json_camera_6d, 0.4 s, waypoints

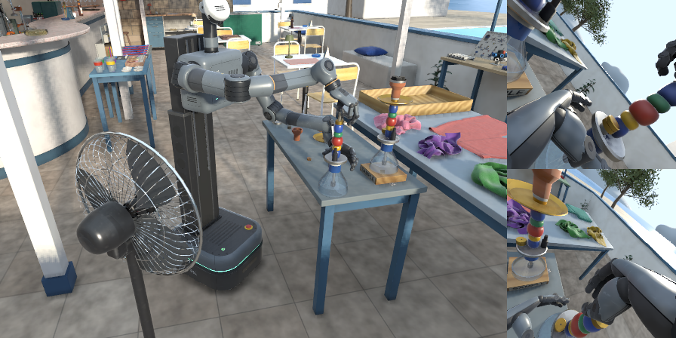R 371 -195 1424, 4 86 50, 81 27 -52, 17, tips 17 30 124, 25 64 124, 6 63 125, -13 39 67. L 365 -48 1522, -51 48 -72, -86 -32 39, 96, tips 17 17 120, 30 -110 121, 6 -111 122, -18 -111 119. Base. Camera 1492, -1 -89 -45
{"right": {"position": [0.371, -0.195, 1.424], "rotation": [0.584, -0.431, 0.688, 0.811, 0.266, -0.522], "gripper": 0.017, "thumb": [0.017, 0.030, 0.124], "index": [0.025, 0.064, 0.124], "middle": [0.006, 0.063, 0.125], "ring": [-0.013, 0.039, 0.067]}, "left": {"position": [0.365, -0.048, 1.522], "rotation": [0.044, -0.818, -0.573, -0.862, -0.321, 0.392], "gripper": 0.096, "thumb": [0.017, 0.017, 0.120], "index": [0.030, -0.110, 0.121], "middle": [0.006, -0.111, 0.122], "ring": [-0.018, -0.111, 0.119]}, "base": [0.000, 0.000, 0.000]}

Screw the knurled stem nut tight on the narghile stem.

{"right": {"position": [0.376, -0.193, 1.423], "rotation": [0.585, -0.431, 0.687, 0.810, 0.266, -0.522], "gripper": 0.017, "thumb": [0.017, 0.030, 0.124], "index": [0.025, 0.063, 0.125], "middle": [0.006, 0.063, 0.125], "ring": [-0.013, 0.040, 0.067]}, "left": {"position": [0.365, -0.053, 1.520], "rotation": [0.044, -0.818, -0.573, -0.862, -0.321, 0.393], "gripper": 0.096, "thumb": [0.017, 0.017, 0.119], "index": [0.030, -0.110, 0.121], "middle": [0.006, -0.111, 0.122], "ring": [-0.018, -0.111, 0.119]}, "base": [0.000, 0.000, 0.000]}
